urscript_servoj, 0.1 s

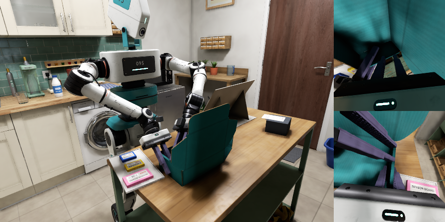R joints 88 28 -125 101 -154 58 109, 587 -140 27, 71 -1 -70, -1 -100 0, 20. L joints 84 4 -108 55 -61 30 117, 617 -133 89, 27 -65 -71, 93 -1 36, 29. Torso joints 399. Base. Camera 1119 -525 504, -77 55 -32, 59 80 -4
servoj([1.5397, 0.4842, -2.1900, 1.7579, -2.6937, 1.0050, 1.9048]) # right
rq_move(216) # right
servoj([1.4653, 0.0701, -1.8846, 0.9639, -1.0586, 0.5289, 2.0417]) # left
rq_move(196) # left
set_torso([0.399])
set_base([0.000, 0.000, 0.0000])

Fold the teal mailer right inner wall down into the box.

servoj([1.5400, 0.4777, -2.1890, 1.7436, -2.6802, 0.9953, 1.8958]) # right
rq_move(234) # right
servoj([1.4326, 0.0218, -1.9214, 0.8936, -1.0817, 0.5359, 2.0385]) # left
rq_move(194) # left
set_torso([0.397])
set_base([0.000, 0.000, 0.0002])
